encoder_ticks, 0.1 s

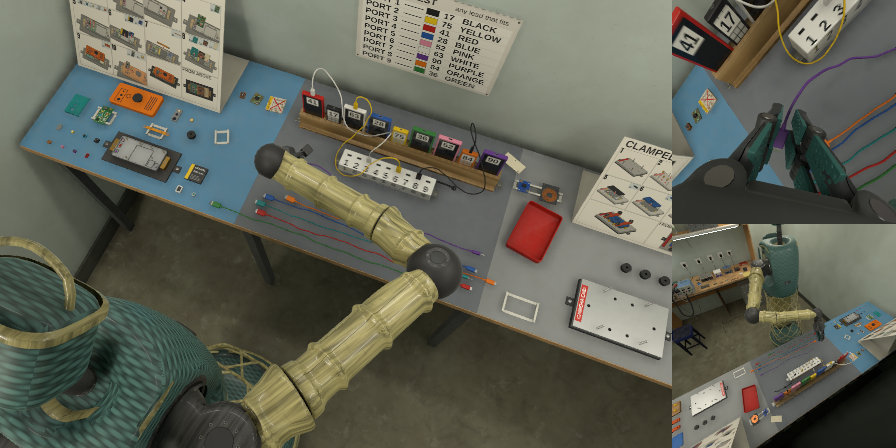R joints 82 23 81 106 51 75 143, 748 91 931, 47 8 -88, -68 -59 -42, 15. Torso joints 745. Base. Camera 183 -372 2242, 33 19 -93, 51 -86 0
2981,2312,2971,3256,2624,2897,3676,15,745,0,0,2048

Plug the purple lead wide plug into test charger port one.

3002,2350,2931,3309,2512,2875,3635,0,744,0,0,2048
